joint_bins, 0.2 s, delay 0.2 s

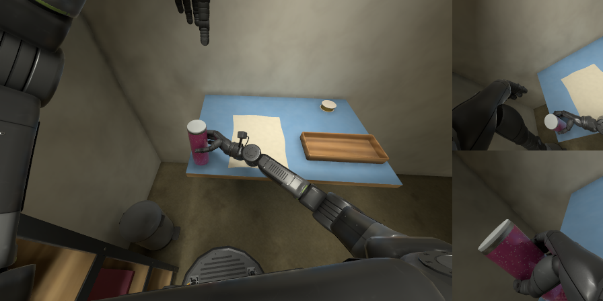R joints 31 22 -48 83 103 -17 18, 519 51 118, -4 99 -14, 100 4 0, 63, tips 16 10 125, 21 87 125, 4 88 125, -13 89 122, -28 87 109. L joints 109 6 -57 80 64 -115 62, 468 -12 513, 0 0 -100, -100 0 0, 96, tips 15 12 123, 21 -106 124, 4 -106 125, -13 -107 122, -28 -104 102. Torso joints 348. Base. Head -7 50. Camera 73 -10 614, 62 -8 -78, -12 -99 0

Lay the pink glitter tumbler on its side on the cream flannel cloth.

140 140 118 139 115 133 158 127 128 128 128 128 128 128 128 128 128 128 128 128 128 128 128 128 128 128 128 128 128 128 255 128 128 128 128 128 128 128 128 128 128 128 128 128 128 128 127 128 128 128 128 128
